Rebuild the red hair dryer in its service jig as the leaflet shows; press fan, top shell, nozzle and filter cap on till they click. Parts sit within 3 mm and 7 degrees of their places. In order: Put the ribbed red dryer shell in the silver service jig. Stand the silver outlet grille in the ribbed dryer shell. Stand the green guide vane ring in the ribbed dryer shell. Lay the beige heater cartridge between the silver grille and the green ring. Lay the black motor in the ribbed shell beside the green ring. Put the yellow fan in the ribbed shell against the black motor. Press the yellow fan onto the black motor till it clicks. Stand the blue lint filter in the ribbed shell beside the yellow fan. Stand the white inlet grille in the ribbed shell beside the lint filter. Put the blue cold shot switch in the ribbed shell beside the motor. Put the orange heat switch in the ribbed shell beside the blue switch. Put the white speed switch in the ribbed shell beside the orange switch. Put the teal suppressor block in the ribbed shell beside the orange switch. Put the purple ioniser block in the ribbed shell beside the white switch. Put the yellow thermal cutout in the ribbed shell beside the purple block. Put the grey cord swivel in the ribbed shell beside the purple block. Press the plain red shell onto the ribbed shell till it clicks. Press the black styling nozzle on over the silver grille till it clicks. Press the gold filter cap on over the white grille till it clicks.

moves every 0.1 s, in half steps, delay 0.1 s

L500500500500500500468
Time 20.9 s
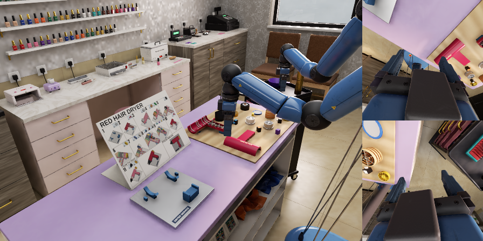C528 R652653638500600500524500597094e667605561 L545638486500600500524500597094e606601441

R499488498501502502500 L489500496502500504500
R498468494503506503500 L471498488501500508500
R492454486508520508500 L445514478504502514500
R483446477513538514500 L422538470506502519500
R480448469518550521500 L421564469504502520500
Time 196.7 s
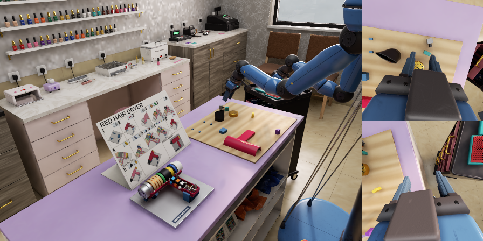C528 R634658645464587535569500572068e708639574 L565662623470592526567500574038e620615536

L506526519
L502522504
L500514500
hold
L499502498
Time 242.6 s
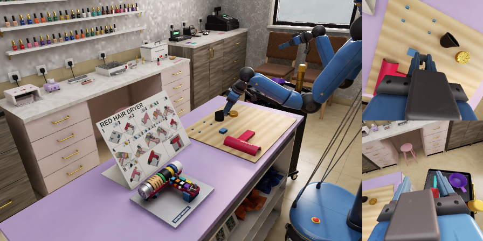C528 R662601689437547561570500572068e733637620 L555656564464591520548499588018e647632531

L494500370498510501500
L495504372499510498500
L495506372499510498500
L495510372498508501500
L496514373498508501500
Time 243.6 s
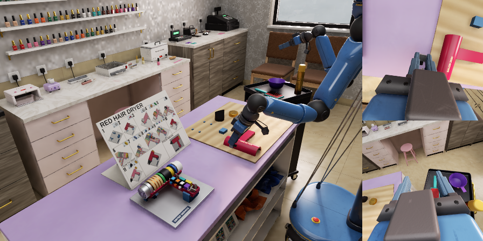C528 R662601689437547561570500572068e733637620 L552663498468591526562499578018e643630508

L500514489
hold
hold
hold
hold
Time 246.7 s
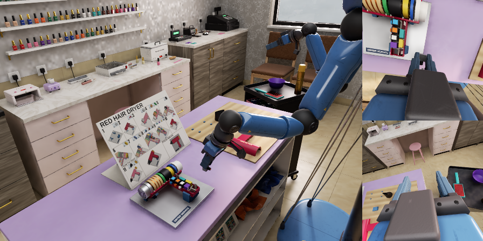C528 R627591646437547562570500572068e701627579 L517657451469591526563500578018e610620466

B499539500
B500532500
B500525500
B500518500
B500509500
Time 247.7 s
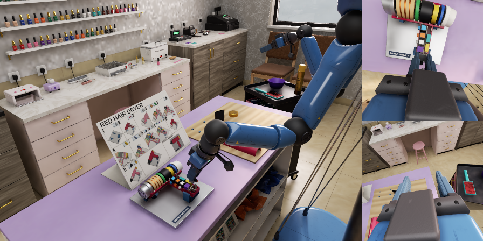C528 R616591631437547562570500572068e687627562 L506657437468591526563500578018e597620449

L497516499
hold
L503502501
hold
hold
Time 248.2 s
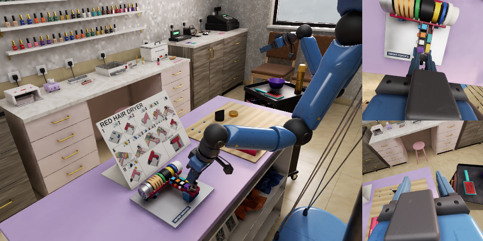C528 R616591631437547562570500572068e687627562 L505660437468591526563500578018e597621449

hold
hold
hold
hold
hold
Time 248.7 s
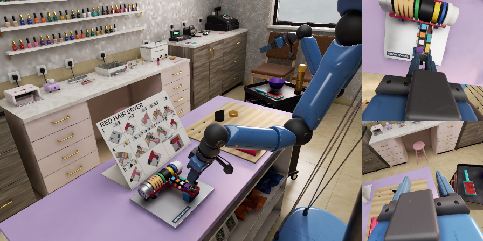C528 R616591631437547562570500572068e687627562 L505660437468591526563500578018e598621449

L497502493501498502500
L496506485
L499508487
L502508495
L502510499
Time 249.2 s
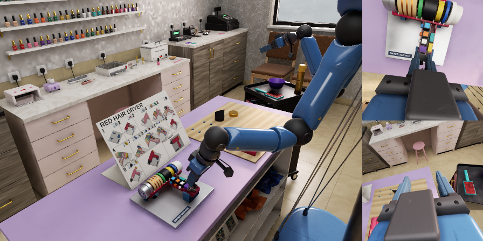C528 R616591631437547562570500572068e687627562 L505661435467591526562500578018e597621448

L503512501
L501514502
L498514501
L498510501
L500508500
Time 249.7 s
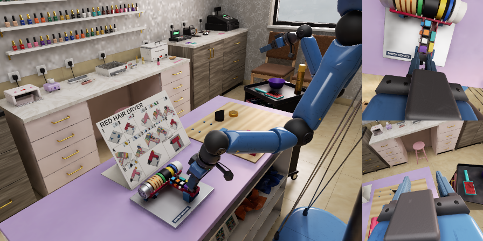C528 R616591631437547562570500572068e687627562 L505665435468591526562500578018e598621448

L499506498
L496504495
L497504497
L499506498
L500508500
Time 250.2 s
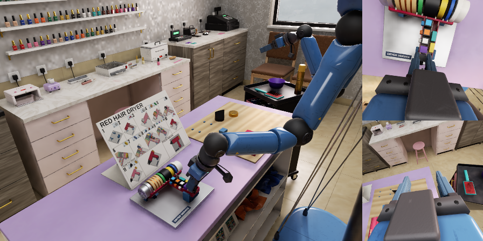C528 R616591631437547562570500572068e687627562 L504666435468591526563500578018e597621448

L501510502
L501510502
L501508502
hold
hold
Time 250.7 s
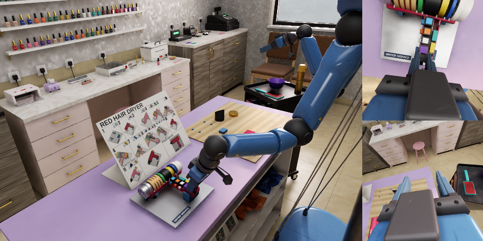C528 R616591631437547562570500572068e687627562 L504668435467591526562500578018e598621448

L500502500500500500510
L500500500500500500506
hold
hold
hold
L500500500
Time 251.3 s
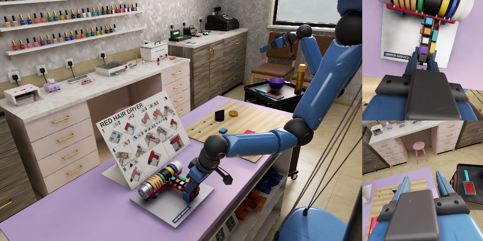C528 R616591631437547562570500572068e687627562 L505669435467591526562500578028e598621449

hold
hold
L500498500
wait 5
L499500498
hold
hold
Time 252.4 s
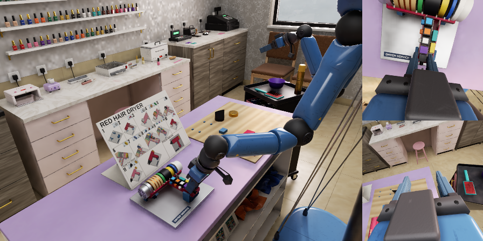C528 R616591631437547562570500572068e687627562 L504669435467591526562500578024e598621449

hold
L500492500
L500486500
L500490500
hold
hold
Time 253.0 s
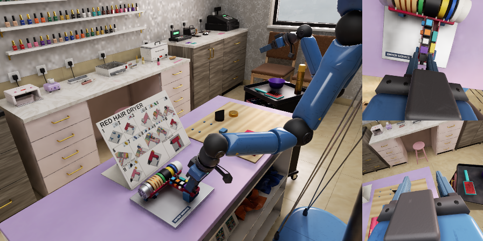C528 R616591631437547562570500572068e687627562 L504667435467591526562500578024e598621448

L507486512499494498537
L518472527500488496500
L536472554501478493500
L554476579502466490500
L565482600501458487500
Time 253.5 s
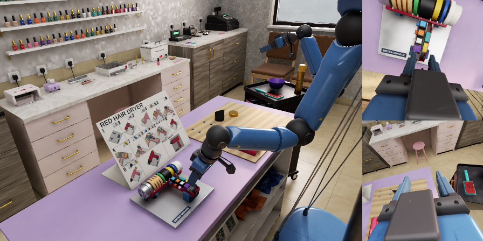C528 R616591631437547562570500572068e687627562 L508663441468592523554499584041e602623452

L570486607503454486500
L573492610503452486500
L573496608502452484500
L573498608504454485500
L573498610504454485500
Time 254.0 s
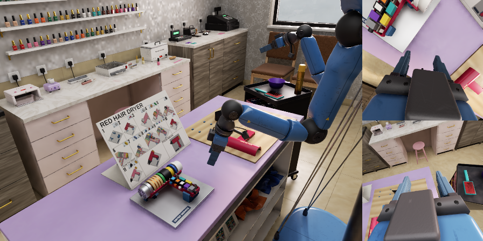C528 R616591631437547562570500571068e687627562 L527659470473596510514493599061e619629463

L574500612502454484500
L574502612502452484500
L574504612504452485500
L574506612504454485500
L575506614504454483500
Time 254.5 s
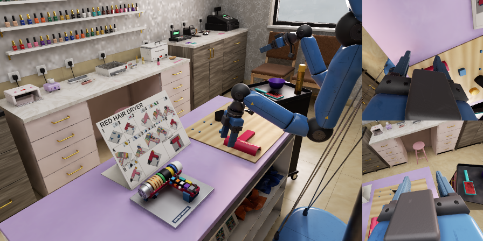C528 R616591631437547562570500571068e687627562 L548659500483598502468492594061e626629467

L574508612504454483500
L568512602503458486500
L561514591503462488500
L551516578503468488500
L540520561502476490500
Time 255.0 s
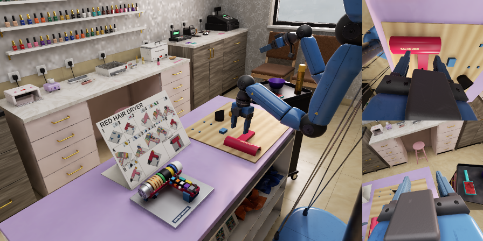C528 R616591631437547562570500572068e687627562 L566662528495600499432497573061e623628474

L525526537502484495500
L512528517501492497500
L503522507
L501514502502500499500
L500508500
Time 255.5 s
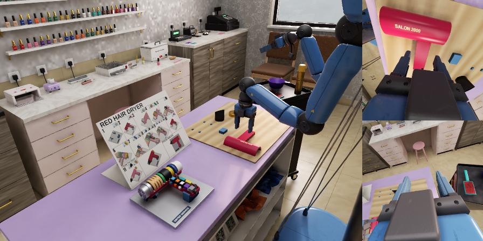C528 R616591631437547562570500572068e687627562 L573668537499600499423500564061e623628478

hold
hold
hold
hold
L502518499
L502536499
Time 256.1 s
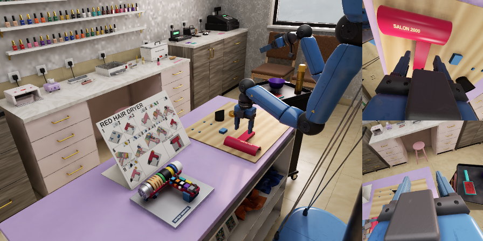C528 R616591631437547562570500572068e687627562 L572670537500600500423500564061e623628477

L501546497
L501548497500502500500
L500538500
L500522500
L500508500
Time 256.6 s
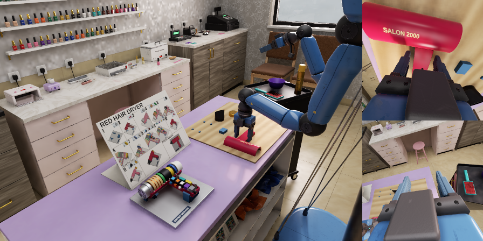C528 R616591631437547562570500572068e687627562 L573681537500600500423500564061e624628476

L500502500
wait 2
L500498500500500500460
L500500500500500500460
L500500500500500500460
hold
L500498500500500500460
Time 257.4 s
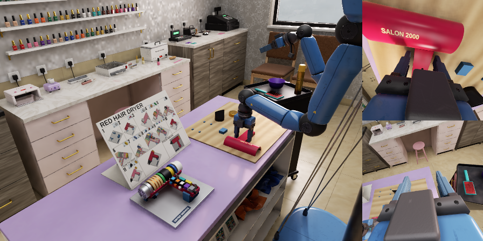C528 R616591631437547562570500572068e687627562 L573682537500600500423500564053e624628476

L500498500500500500490
L500498500500500500490
L500500500500500500490
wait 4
L500478500
L497456497503502501500
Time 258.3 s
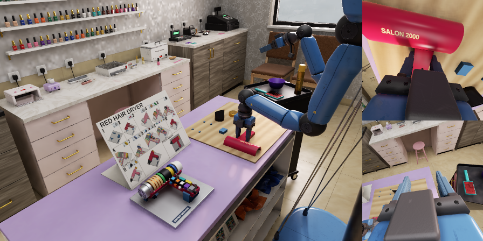C528 R616591631437547562570500572068e687627562 L573681537500600500423500564043e624628476

L481438480507510506500
L461428460508520509500
L441432438505530511500
L426444423500538511500
L417458414498542510500
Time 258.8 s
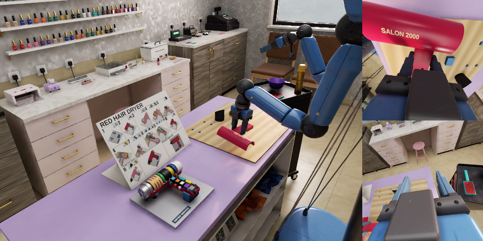C528 R616591631437547562570500572068e687627562 L562664526493600506437491577043e624629473

L414466411496544511500
L415472408493546509500
L414474406491546508500
L413480405488546507500
L411482405487546506500
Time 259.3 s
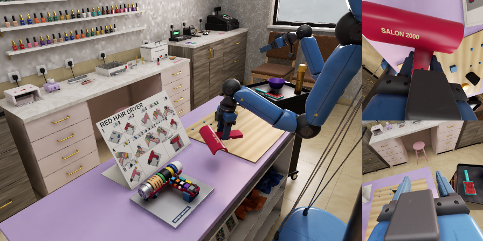C528 R616591631437547562570500572068e687627562 L539656502488599506475491597043e616628471

L411486405489546505500
L411488405490546502500
L413490405489546500500
L413492405489546500500
L414496406488546498500
